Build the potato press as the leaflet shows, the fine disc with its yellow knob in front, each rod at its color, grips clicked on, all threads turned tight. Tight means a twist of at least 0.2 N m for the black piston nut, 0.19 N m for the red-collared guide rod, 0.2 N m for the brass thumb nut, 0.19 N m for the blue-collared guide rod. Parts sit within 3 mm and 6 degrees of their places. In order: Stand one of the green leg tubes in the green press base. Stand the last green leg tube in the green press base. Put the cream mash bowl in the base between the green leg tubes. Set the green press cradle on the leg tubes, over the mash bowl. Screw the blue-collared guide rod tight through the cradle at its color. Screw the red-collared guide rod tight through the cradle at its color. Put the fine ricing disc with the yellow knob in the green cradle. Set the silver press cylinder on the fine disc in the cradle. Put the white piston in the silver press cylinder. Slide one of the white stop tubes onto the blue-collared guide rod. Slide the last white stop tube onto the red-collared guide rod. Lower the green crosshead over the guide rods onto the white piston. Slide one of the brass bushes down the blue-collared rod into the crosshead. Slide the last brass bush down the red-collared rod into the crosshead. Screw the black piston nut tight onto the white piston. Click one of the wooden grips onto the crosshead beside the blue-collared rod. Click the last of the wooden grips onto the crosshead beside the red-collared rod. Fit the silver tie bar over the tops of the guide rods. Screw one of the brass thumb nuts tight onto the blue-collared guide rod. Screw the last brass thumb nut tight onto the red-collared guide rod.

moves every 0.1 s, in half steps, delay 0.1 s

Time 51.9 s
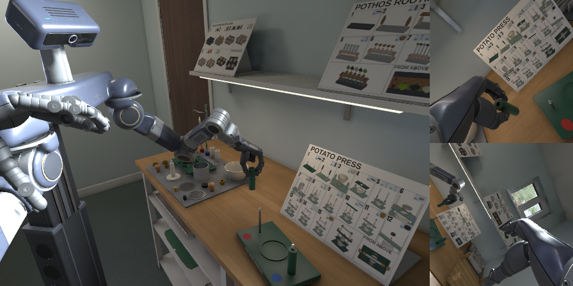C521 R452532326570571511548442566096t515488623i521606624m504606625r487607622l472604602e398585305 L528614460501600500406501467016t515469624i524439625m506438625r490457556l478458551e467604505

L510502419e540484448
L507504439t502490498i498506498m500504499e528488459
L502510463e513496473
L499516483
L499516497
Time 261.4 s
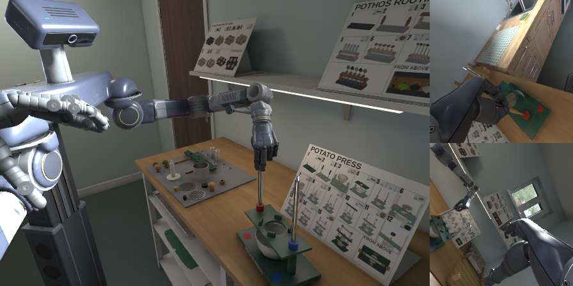C521 R451532327570571511548442566096t515488623i521606624m504606625r487607622l472604602e398585305 L530596443500600501523499597000t519461624i523451624m507443625r490459557l478458552e482563514

L501498498499518502500t499495498i500502499m500503498
L499498496500432500500t500501500i500499500m500499500r500501501l500501501e470506553
L499498497500398500500t500502500i500497500m500498500
L499498497497394501500t500502500i500496500m500497500e455490565
L501498498497402501500t500503500i500496501m500497500
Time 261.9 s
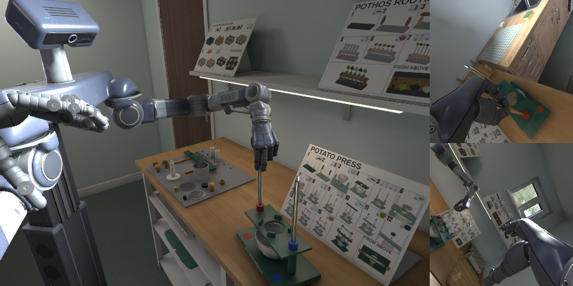C521 R451532327570571511548442566096t515488623i521606624m504606625r487607622l472604602e398585305 L530596442500600500477500597005t519464624i523448624m506441626r490460558l478459552e477562523

L501498498500412500500i500497500
L498498499500416500500m500499500
L496498501498418499500e500470500
Re502500501 L496498501498418499500e516508482
L496500499500414500500t496496500i501500501m500506499r500500508l501502507e532546460
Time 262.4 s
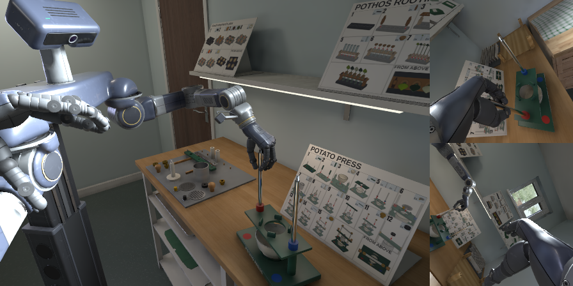C521 R452532326570571511548442566096t515488623i521606624m504606625r487607622l472604602e398585305 L530596442500600500414500551010t519466624i523445624m507439626r490460558l478459552e474556527

L500500500500402500500e545534441
L502500501502392501500t497496500i500501501m500503500
L498500499502386501500t499500500i500503501m500499500e556482405
Re503500499 L496500501502400501500i500504501e545454414
Re494500498 L496500501502482501500t500498499i500501500m499503499e507454485
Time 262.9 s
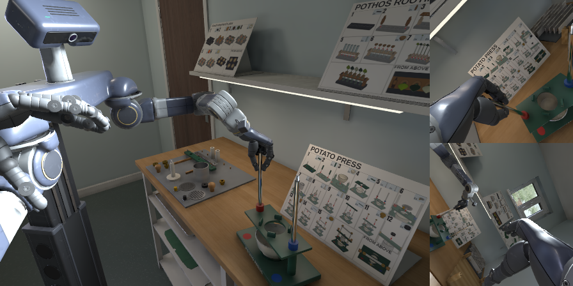C521 R452533326570571511548442566096t515488623i521606624m504606625r487607622l472604602e398585305 L530596441500600499409500458006t515464625i524447626m507439626r490460566l479461559e487555507

L497500503501568503500t501490497i499503498m499508497r500500499l500499499
L493500508499604502500t502482493i498506496m499512495r500500497l500500498
L494500506498608499500t502479492i498507496m500512495l501500497
L497498503498600499500t499480492m499513494r500500497l501500497e459534556
L499498502500594500500t497482493r500500497
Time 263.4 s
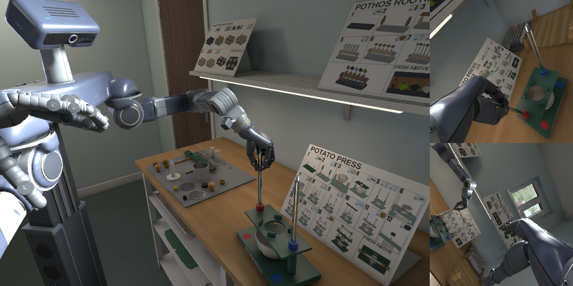C521 R451532327570571511548442566096t515488623i521606624m504606625r487607622l472604602e397585305 L530596442499600500408499539000t519459623i523449624m506442626r491460563l479461556e476559524

L499498502498592499500i498507497l500500498
L501498503497590501500r499500497l500500498e493534502
L501498503497590501500
L501498503498594499500t495482492r500499497l500499498
L502498501498600499500
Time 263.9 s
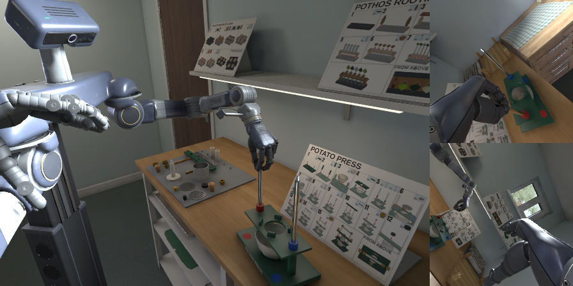C521 R452532327570571511548442566096t515488623i521606624m504606625r487607622l472604602e397585305 L530596442499600501462499592000t520459623i523449624m505444625r490460559l479461554e475566525

L502498501497608501500e548492431
L503498499499614502500t493482492m501510495r499499499l500499499e553466416
L501498498498594499500
L499496496497548501500
Lt492482492m500510495r500499499l500499499
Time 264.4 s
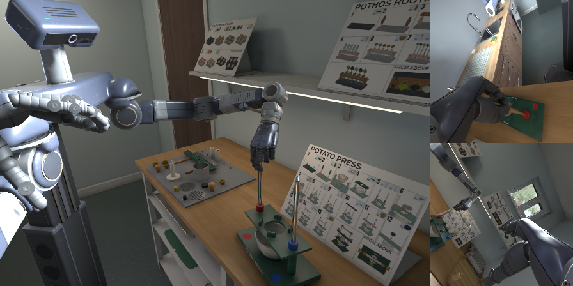C521 R452532327570571511548442566096t515488623i521606624m504606625r487607622l472604602e397585305 L530596443500600500550500587000t520459623i523449624m506444625r490458557l478459552e486563506

hold
hold
L499498496500452500500t494490496i499504498m500506497e480506542
L499498496500404500500t500499500i500501500m500501500
L499498496498392499500t500501500i500498500m500499500
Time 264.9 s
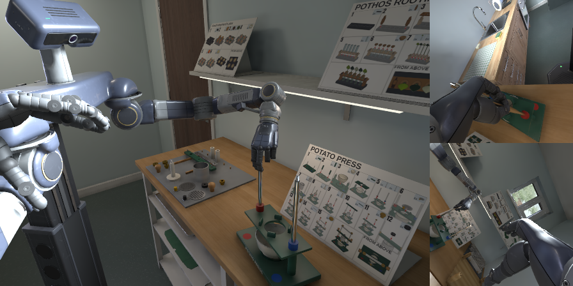C521 R452532327570571511548442566096t515488623i521606624m504606625r487607622l472604602e397585305 L530596443500600501518499598000t520461624i523450624m506442626r490458556l478458551e482565515

L501498496498394499500t500502500i500496501m500498500e455498565
L501498496498402499500t500502499i500495500m500497499
L499498497498410499500t500501499i500496500
L496498499499412502500t500500499i500497500
L496498499499412502500e506494494
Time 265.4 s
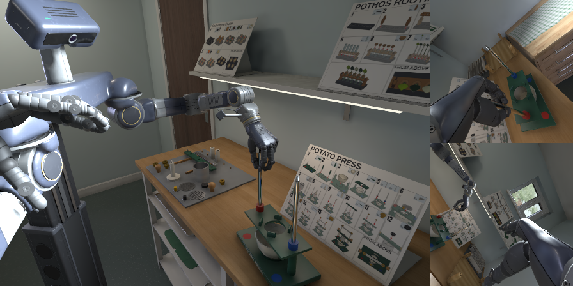C521 R452533326570571511548442566096t515488623i521606624m504606625r487607622l472604602e397585305 L530596442499600500432499574009t520465624i523444624m506439625r490458556l478458551e474560527

L498500499500410500500e521546469
L498500499500402500500t495498501i501502501m500505500r500502510l501503509e535560444
L499500502500394500500
L499500502502388501500t496498501i500503501m500505500
L497500501502384501500t498501500i500505500m500499500e554466406
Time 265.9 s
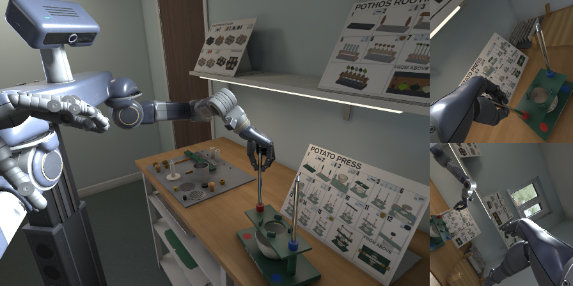C521 R452533326570571511548442566096t515488623i521606624m504606625r487607622l472604602e397585305 L530596442500600499401500487006t516464625i524445626m507441626r490460566l479461560e483566512

L497500501502428501500t500495498i499502499m500503498e533432445
L495500503502520501500t502486495i499505497m499508496r500500498l500500498e491450527
L494500504501588503500t502479492i498507496m499512495r500500497l501500497
L494500506499608502500t501479491i498507496m499513494
L496500505498604499500t500481492i499506497r500500497l501499497e451520572
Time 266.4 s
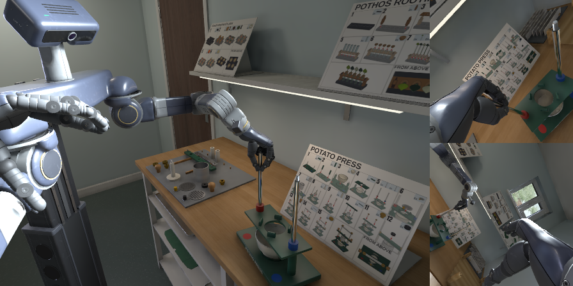C521 R451532327570571511548442566096t515488623i521606624m504606625r487607622l472604602e397585306 L530596441499600500400499510000t518459623i523449624m506442625r490460563l479461557e480560518

L499500504498596499500t498483492r500500497e457478560
L499498502500590500500t497483493l500500498e470464541
L499498502500586500500t496483493i498506498r500500497l500500498
L499498502497586501500e497532501
L501498503497586501500r500499497l500499498
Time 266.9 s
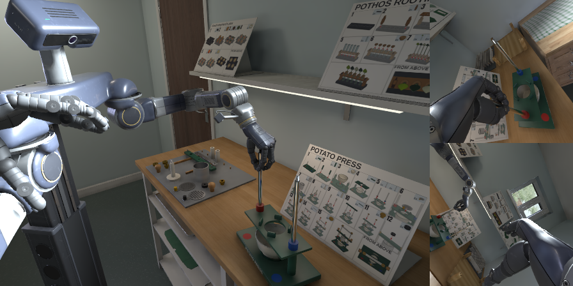C521 R452532326570571511548442566096t515488623i521606624m504606625r487607622l472604602e397585305 L530596442500600501436499577000t519460623i523450624m506443625r490460560l479461554e473558527

L501498503498592499500
L502498501497598501500t495481492m500510495r500499498l500499498
L502498501499604502500e549502428
L503498499500612500500
L501498496497564501500t497491497i499503499m500506498
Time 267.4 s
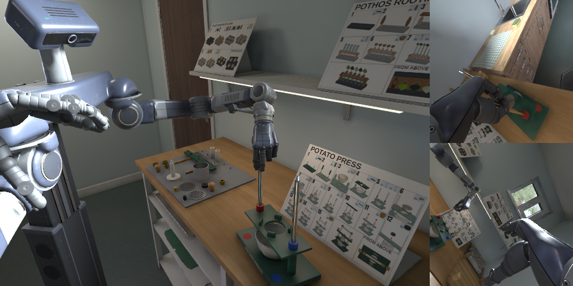C521 R452532327570571511548442566096t515488623i521606624m504606625r487607622l472604602e397585305 L530596443500600501533499594000t519460623i523449624m506443625r490459557l478459552e484563511

L499498496497470501500t500501500i500501500m500501500r500500501l500500501e489504522
L499498497500410500500t499501500i500499500m500498500
L499498497500396500500t499502500i500497500m499497500e454498571
L499498497498398499500t499502500i500495500m499497500
L501498498498406499500m500497500e469470543
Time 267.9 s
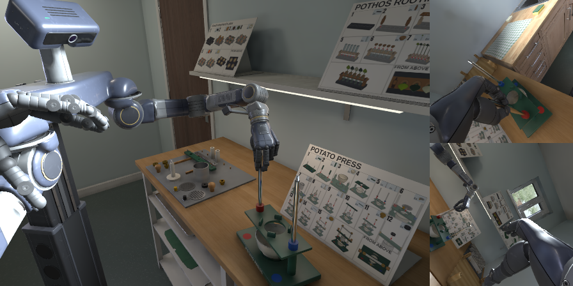C521 R451532327570571511548442566096t515488623i521606624m504606625r487607622l472604602e397585305 L530596442500600501477499597005t520464624i523447624m506441625r490459558l478459553e478563521

L499498497498412499500t500501499m500500499
Re500500500 L496500499498414499500t500500499e496476507
L496500499498412499500m500501500e511522485
L498498499500410500500t496499500i500500501m501502500r500501508l501502507e531556457
L499498502499402502500t496498501i500502501m501504501e544540437
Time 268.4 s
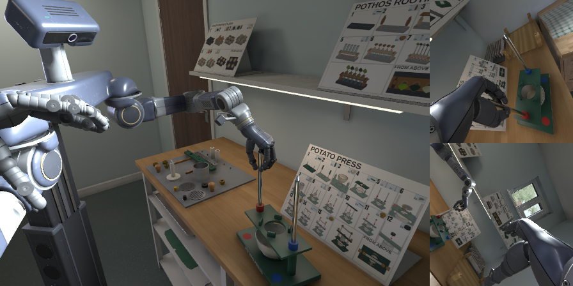C521 R452532326570571511548442566096t515488623i521606624m504606625r487607622l472604602e397585305 L530596442500600500408500540008t519465623i523444625m506440625r490459560l478460554e476563524

L499500502499392502500m500504500
L500500500502386501500t499497500i500504500m500499500
L498500499502390501500i500501500m500503499e550454405
L496500501502462501500t501489496i499504498m500507497r500500499l500499499e517446474
L494500504502552501500t502482493i498507497m499512495r500500497l500500497
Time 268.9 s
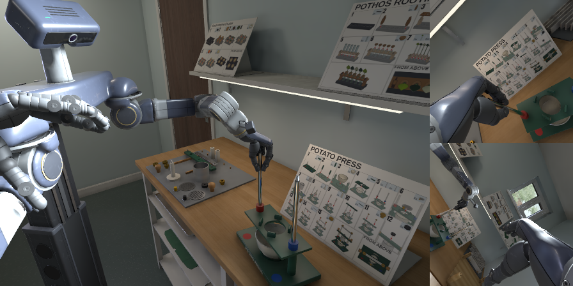C521 R452533326570571511548442566096t515488623i521606624m504606625r487607622l472604602e397585305 L531596441501600499408500460003t516462624i523448625m507440626r490460566l479461559e487557507

L494500506501596503500t502480491i498508496m499513493l501500497
L496500507499606502500t500482492m499513494r500500497l501500497
L496500505500604500500r500500497l501499497e455528561
L497498503500596500500t497483493e459490554
L499500504498592499500r500500497l500500498e471470537
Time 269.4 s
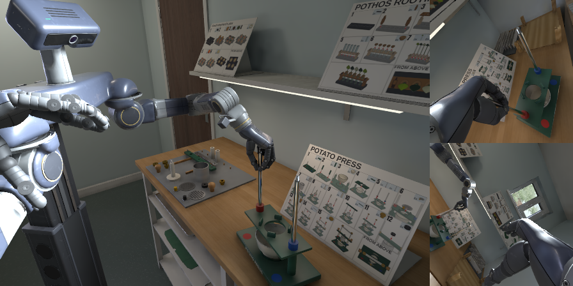C521 R452532327570571511548442566096t515488623i521606624m504606625r487607622l472604602e397585305 L530596442499600501413499550000t519459623i523449624m506442625r490460561l479460555e475560525

L499498504498588499500l500500498
L501498504497586501500t496483493r500499497l500500498e504526493
L501498503497590501500
L501498503498596499500
L503498503497600501500r499499499l500499499
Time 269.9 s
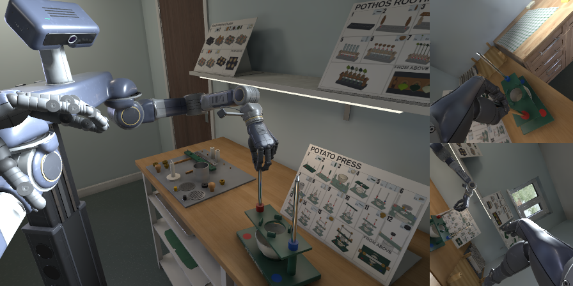C521 R451532327570571511548442566096t515488623i521606624m504606625r487607622l472604602e397585305 L529596442500600501481499598000t519460623i522449624m506443625r491459557l479460552e477564523

L504500501499608502500e551492420
L503498499500604500500t495486494i499505498m500508496
L503498499498528499500t498495498i500502499m500503499r501500500
L501498496498438499500t500501500i500499500m500499500l500501501e471510551
L501498498498400499500t499502500i500498500m500498500
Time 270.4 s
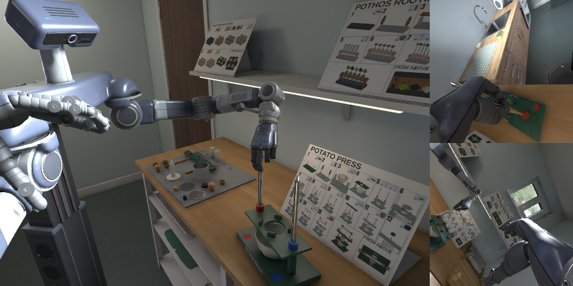C521 R452533326570571511548442566096t515488623i521606624m504606625r487607622l472604602e397585305 L530596442500600501519499598000t521461623i523449624m506443625r491459557l479459552e482564515

L500498500497396501500t498502500i500497500m500497500e455496565
L501498498497402501500t499502500i500497500m500497500
L499498497498408499500
L496498499500412500500t499500499m500499500
L496500499500414500500e503490497
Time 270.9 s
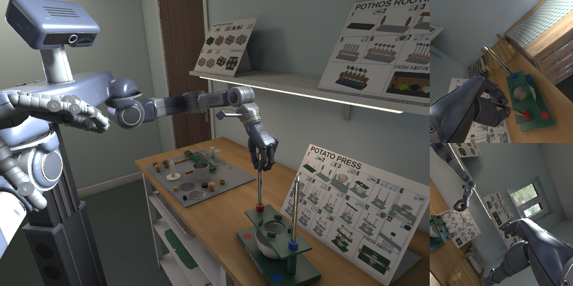C521 R452532326570571511548442566096t515488623i521606624m504606625r487607622l472604602e397585305 L530596442500600500440499580008t520465624i523445624m506439625r491459557l478460552e474560527

L498500499500412500500e518534477
L500498500498408499500t496499501i501501501m500505500r499501509l501501507e533556452
L499498502500398500500
L499500502501390503500i501502501m500505500
L498500499502386501500t498503500i500504500m500500499e555476402
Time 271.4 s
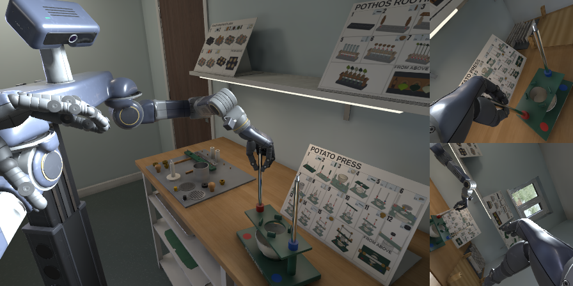C521 R452532327570571511548442566096t515488623i521606624m504606625r487607622l472604602e397585305 L530596442500600499400500492006t516465624i524446625m506442626r490460565l479461559e482563514

L496500501502412501500t499498500i500501500m500502499e539454425
L495500503502496501500t501489497i499503498m499507497r500500499l500500499e504462501
L494500504502574501500t502481494i498506497m499512495r500500497l500500497e469510562
L494500506499604502500t502479491i498508496m499513494
L496500505499606502500t500481492r500500497l501500497e450532574
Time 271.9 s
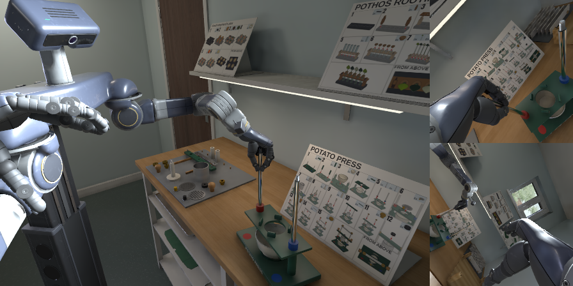C521 R452532326570571511548442566096t515488623i521606624m504606625r487607622l472604602e397585305 L530596442499600500400499503000t518460623i523451623m506442626r490460563l479461557e481561517

L497500503500600500500m500514494r500500497l501499497e457502560
L499498502498594499500t496484493e466470546
L499498502498590499500r500500497l500500498e475478532
L499498502498588499500t496482492m499512494l500500498
L499498502497586501500r500499497
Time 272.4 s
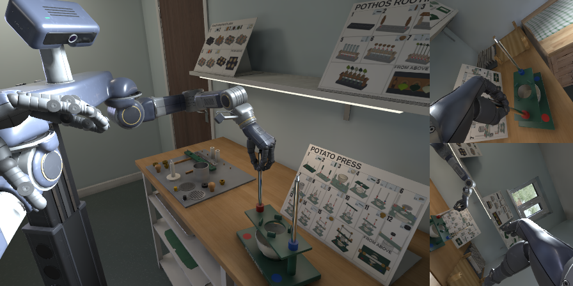C521 R452532326570571511548442566096t515488623i521606624m504606625r487607622l472604602e397585305 L530596442500600501440499580000t519461623i523451623m507443626r490460559l479461553e473560527

L499498502497590501500
L500498500497598501500t495482492l500499499e538518449
L500498500500604500500
L500498500500610500500r500499499l500499499
L501498498499596502500e548478412
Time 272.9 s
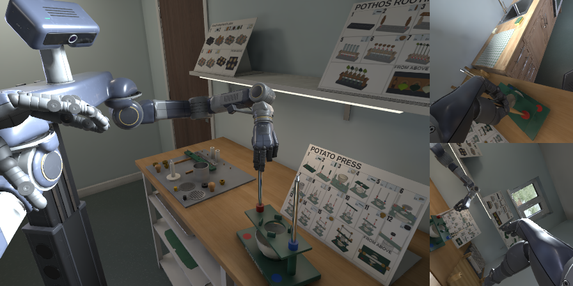C521 R452532327570571511548442566096t515488623i521606624m504606625r487607622l472604602e397585305 L530597443500600501530499596000t519461623i523450623m507443625r490459557l479459552e483564512

L499498497497554501500
Lt493481492m498511495r499499499l500499499
hold
hold
L499498496502450501500t496489496i499503499m500507497
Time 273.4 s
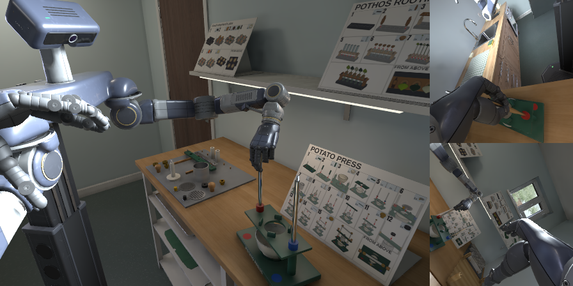C521 R452532327570571511548442566096t515488623i521606624m504606625r487607622l472604602e397585305 L530597443500600499551501586000t519461623i523450623m506443626r490457556l478458551e486562506

L500498494502402501500t500498500i500501500m501501500e457518579
L499498496500390500500t501501500i500498500m501499500
L501498498498394499500t500502499i501496500m500498499e455492567
L501498498498402499500t500502499i501495500m500497499
L499498497498410499500i500497500
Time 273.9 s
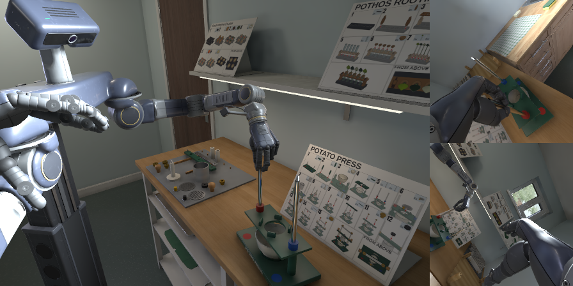C521 R452532327570571511548442566096t515488623i521606624m504606625r487607622l472604602e397585305 L530596442500600501460499592006t519465624i524447623m507441625r490457556l478458551e475562525

L498498499500414500500t500501500i500498500
Re502500501 L496498501499414502500e504492495
L496498501498410499500e519540473
L498500499500406500500t496497501i500499502m499505500r500502510l501503509e537556445
L500500500500396500500
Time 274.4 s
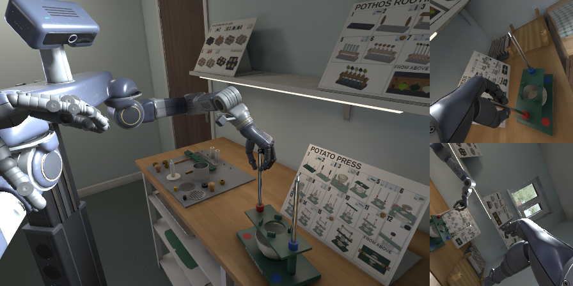C521 R452532327570571511548442566096t515488623i521606624m504606625r487607622l472604602e397585305 L530596442500600500405500531008t518466624i524445624m507440625r490458558l478459552e477565522

L500500500500388500500i500501502m500506500
L498500499502386501500t499500500i500504501m500500499e554472406
L496500501502422501500i500505500e535438438
L495500503502510501500t501491497i499503498m499506497e497448516
L494500504501582503500t502483494i498505496m499511496r500500497l500500498
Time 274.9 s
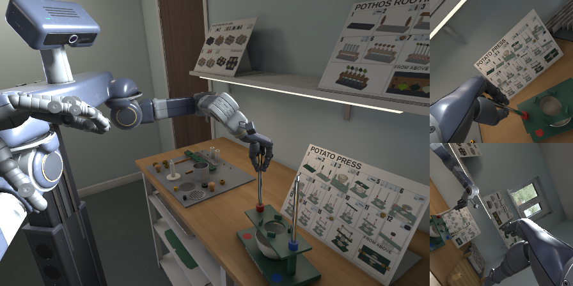C521 R452533326570571511548442566096t515488623i521606624m504606625r487607622l472604602e397585305 L531596441501600500406501467004t515463624i524449625m506441626r490459566l479461560e486556509

L494500506501606503500t502477490i497507495m499514494l501500497e451520585
L496500507500606500500t501479491i498506497r500500497e452518570
L497498503498596499500t498481492m500514494r500500497l501499497e458486558
L499498504497588501500m500513494e467474544
L499498502497584501500r500500497l500500498e482496522
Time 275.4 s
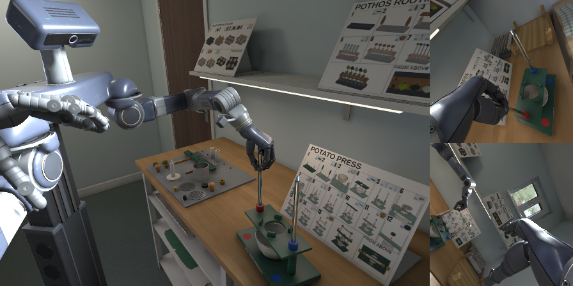C521 R452532327570571511548442566096t515488623i521606624m504606625r487607622l472604602e397585305 L530597442499600500418499557000t519460623i523450624m506443625r490459561l479460555e474555527

L499498502498584499500t496481492r500499497l500500498
L499498504498586499500
L501498503497592501500r500499497l500499498e526536466
L502498501499598502500
L502498501498604499500
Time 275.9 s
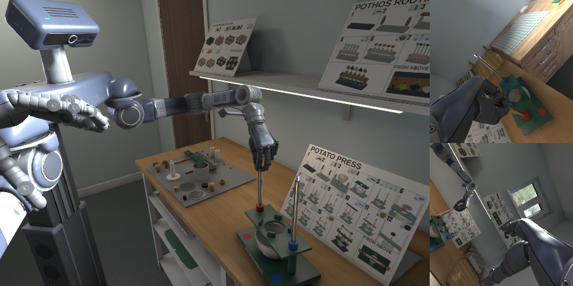C521 R452532327570571511548442566096t515488623i521606624m504606625r487607622l472604602e397585305 L530597442499600501488499599000t519460624i523450624m505444625r490458557l478460552e478562522

L502498501498612499500t494481492r500499499l500499499e554496412
L501498498497580501500t496488496i499504499m500507497
L501498496499490502500t499499500i500501500m500501500r500501500l500500501
L499498496500418500500t499502500i500499500m500498500r500501501l500501501e462506565
L499498497498396499500t498502500i500497500m500497500
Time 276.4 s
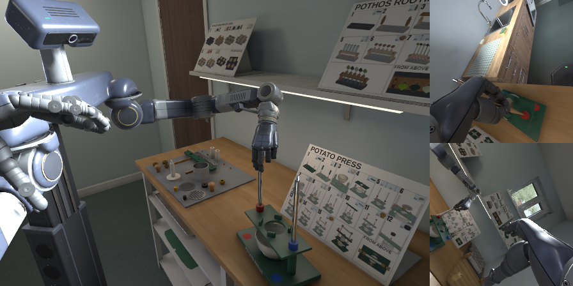C521 R452533326570571511548442566096t515488623i521606624m504606625r487607622l472604602e397585305 L530597442500600501511499599001t521462624i523450624m506443626r490459557l478459552e481563517

L500498500498398499500t499503499i500495500m500496499
L501498498498406499500i500496500m500497500e466470546
L501498498498414499500i500497500m500498500
L498498499498416499500t500501500
L496498501498416499500e506484494
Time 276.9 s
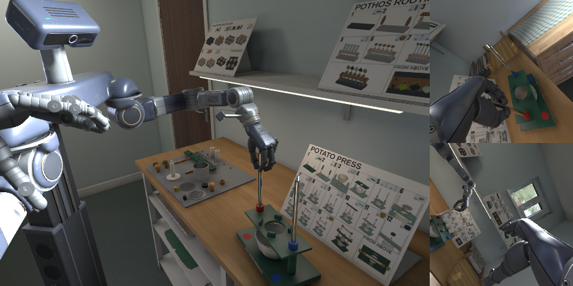C521 R452533326570571511548442566096t515488623i521606624m504606625r487607622l472604602e397585305 L530596442500600500430500571009t519466624i523444624m506439625r490459558l478460552e473554528

Re502500501 L496498501500418500500t500499500e521526475
L498500499499412502500t496497501i501501502m501505500r500501508l501501507e536548455
L500502500499400502500
L500500500502390501500t496497501i501503501m501505500
L497500501502384501500t499498499i500504499m500502499e556480399
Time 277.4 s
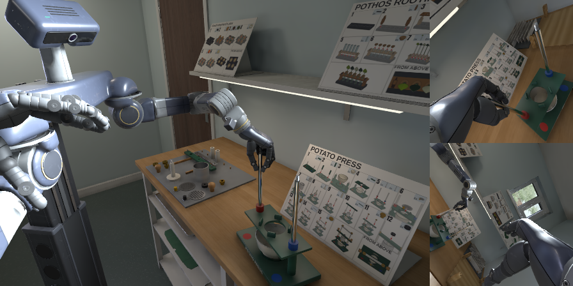C521 R452532327570571511548442566096t515488623i521606624m504606625r487607622l472604602e397585305 L530596442500600499401500490006t516465625i524445626m507442626r490460565l479461559e483558515

Re502500501 L496500501502420501500t501489496i499505498m499505497r500500499l500500499e535454432
L496500501502510501500t503481492i498508496m499510495r500500497l501500497
L494500504501582503500t503480492i498507496m499512494
L496500507499606502500t502484494i499504498r500500497l501499497
L498500506498606499500t500486495i499503499r500500497e452530570
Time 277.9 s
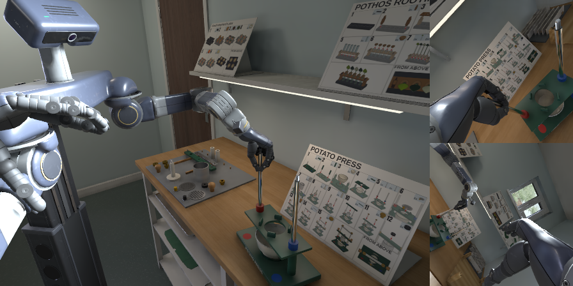C521 R451532327570571511548442566096t515488623i521606624m504606625r487607622l472604602e397585305 L530597442499600500400499507000t519459623i523451623m506442625r490460562l479461556e480556519

L499498502498598499500t498484494i498506498m500512495l500500498
L499498502498592499500t498483493m500512494r500500497l500500498
L499498502498590499500l500500498
L499498502500590500500t497481492r500499497l500499498e499528496
L499500502499590502500
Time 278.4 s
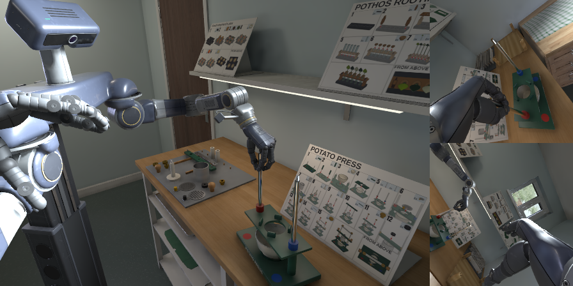C521 R452532326570571511548442566096t515488623i521606624m504606625r487607622l472604602e397585305 L530597442500600501444499583000t519460624i523450624m507443625r490460558l479460553e474565526

L499500502497596501500
L502498501497602501500r500499499l500499499
L502500501499608502500e552486424
L501500498500612500500t497483493m499510495e556460413
L501498498500546500500t498492497i499503499m499505498
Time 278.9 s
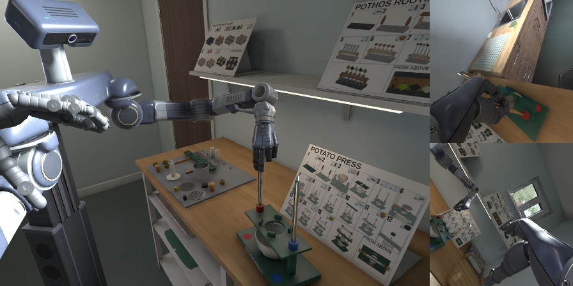C521 R452532327570571511548442566096t515488623i521606624m504606625r487607622l472604602e397585305 L530597443500600500537500593000t519460624i523450624m507443625r490458557l478459552e485564510

L499498496499452502500t500501500i500499500m500499500r500501500l500501501
L499498497500402500500t500502500i500498500m500498500e458512570
L501498498500394500500t500502500i500497500m501497500
L501498498497400501500t500502500i500496500m500497500e460482556
L499500497498408499500t500502500
